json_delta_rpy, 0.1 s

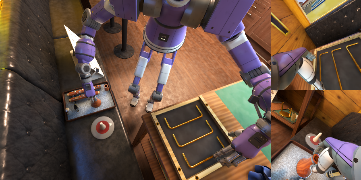R 344 -338 109, 0 0 -100, 82 57 0, 32, tips 15 21 124, 24 69 125, 6 68 125, -10 40 66. L 501 340 447, -1 1 -100, -88 48 1, 96, tips 15 12 123, 21 -106 124, 4 -106 125, -13 -107 122. Base. Camera 679 -9 936, -51 -7 -86, -29 95 9

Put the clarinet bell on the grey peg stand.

{"right": {"grip": 0.15, "thumb": {"thumb_x": 0.9, "thumb_y": 8.0, "thumb_z": -2.1}, "index": {"index_x": -1.1, "index_y": -3.7, "index_z": -0.7}, "middle": {"middle_x": 0.0, "middle_y": -2.8, "middle_z": -0.9}, "ring": {"ring_x": 0.0, "ring_y": 0.0, "ring_z": -1.7}}}
